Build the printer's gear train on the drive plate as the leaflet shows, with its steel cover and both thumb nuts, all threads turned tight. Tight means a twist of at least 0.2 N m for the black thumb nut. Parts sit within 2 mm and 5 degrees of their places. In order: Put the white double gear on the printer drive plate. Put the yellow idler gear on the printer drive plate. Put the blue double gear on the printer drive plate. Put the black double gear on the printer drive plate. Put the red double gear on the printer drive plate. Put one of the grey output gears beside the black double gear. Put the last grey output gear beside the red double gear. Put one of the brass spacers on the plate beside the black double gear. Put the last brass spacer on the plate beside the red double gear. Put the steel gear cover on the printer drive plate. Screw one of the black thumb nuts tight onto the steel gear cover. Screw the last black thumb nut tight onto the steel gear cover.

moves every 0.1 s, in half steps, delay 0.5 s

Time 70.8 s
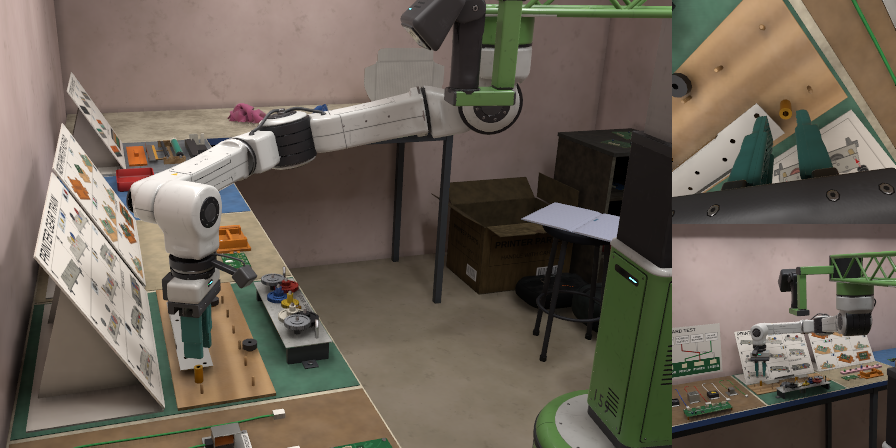C519 R448643498500600500481500402025e478575574

R500532502
R502538502
R500530502
R500516500
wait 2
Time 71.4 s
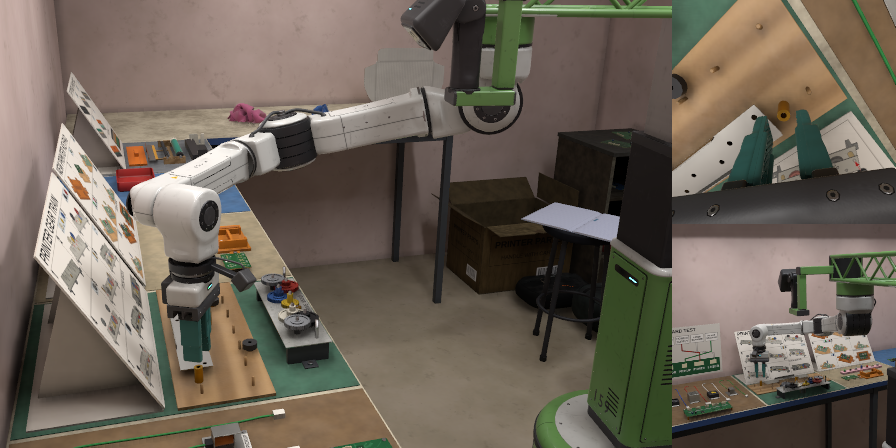C519 R448645498500600500481500402025e479577574

R500500500500500500475
hold
hold
hold
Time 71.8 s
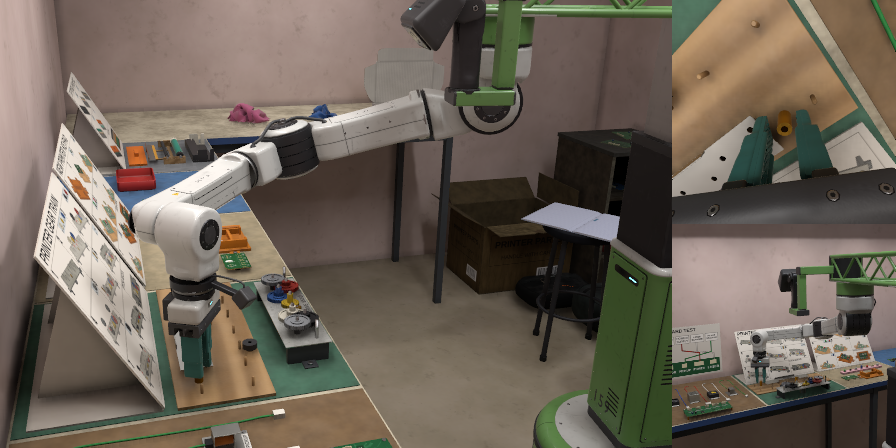C519 R447651498500600500481500402025e479579573

hold
hold
hold
hold
hold
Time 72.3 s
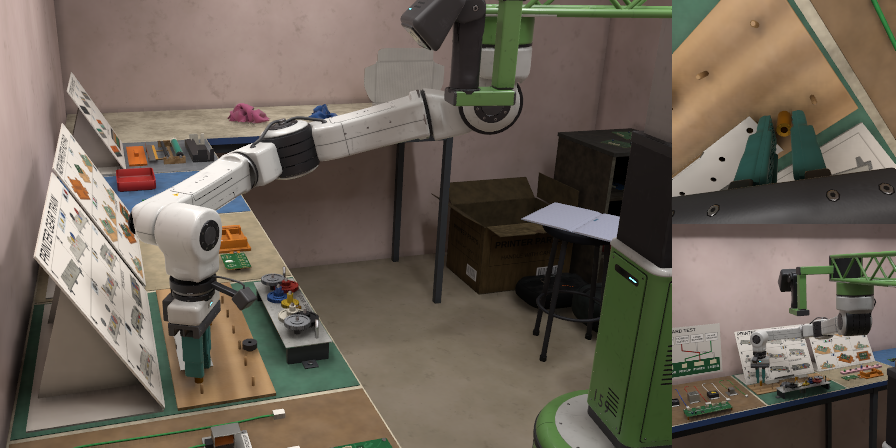C519 R447651498500600500481500402013e479579573

hold
R500482500
R500464500
R502448500500502500500
R504442502500504500500
R513436508500506500500
R527436513500508500500
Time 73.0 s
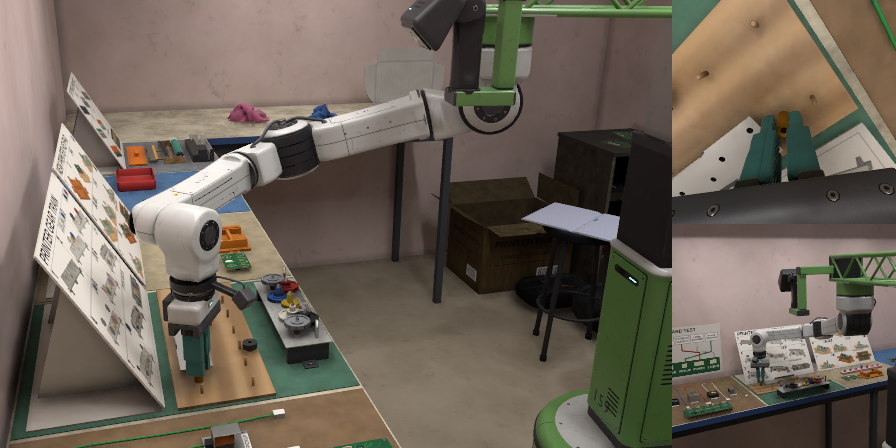C519 R447650498500600500481500402012e479579573

R551452524500512500500
R574474535500512500500e501500557
R589490545502512498500e505512559
R593498546500514498500e507514555
